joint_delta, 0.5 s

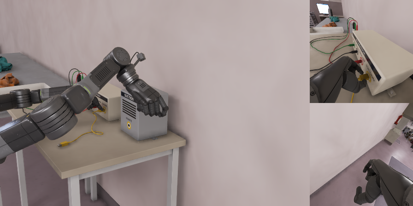R joints 140 48 -109 79 -104 100 -85, 559 -401 294, 25 9 -97, 34 -94 0, 29, tips 15 16 107, 16 78 107, 7 44 74, -10 40 66, -22 39 59. L joints 86 38 -74 71 29 -87 131, 711 373 69, 63 -2 -78, -2 -100 1, 8, tips 15 -31 124, 15 -64 126, 7 -45 63, -10 -43 56, -22 -42 51. Torso joints 241. Base. Camera -56 -1348 702, 52 80 -31, 84 -54 2

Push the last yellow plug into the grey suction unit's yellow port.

R499500500501500499501501t500500500i500500499m500500500r500500500l501500500 L519573511618539478464526t500519501i500482500m500502510r500503508l501502506 B500500500
